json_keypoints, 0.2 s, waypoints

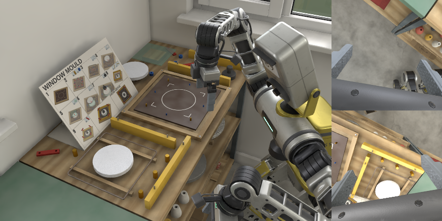R 341 -23 1115, 0 0 -100, 0 100 0, 110. L 427 339 962, 33 -9 -94, -26 -97 0, 110. Base. Camera 610 798 1773, -13 -75 -64, -98 19 -2
{"right": {"points": [341.8, -22.8, 1234.9, 341.5, -87.9, 1114.9, 341.5, 42.1, 1114.9]}, "left": {"points": [387.2, 349.7, 1074.4, 410.2, 276.1, 961.7, 443.9, 401.7, 961.6]}, "base": [0.0, 0.0, 0.000]}

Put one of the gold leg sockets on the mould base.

{"right": {"points": [340.6, -22.9, 1235.3, 340.5, -87.9, 1115.3, 340.5, 42.1, 1115.3]}, "left": {"points": [386.2, 349.6, 1074.8, 409.5, 276.0, 962.3, 443.1, 401.6, 962.2]}, "base": [-0.9, 0.0, -0.032]}
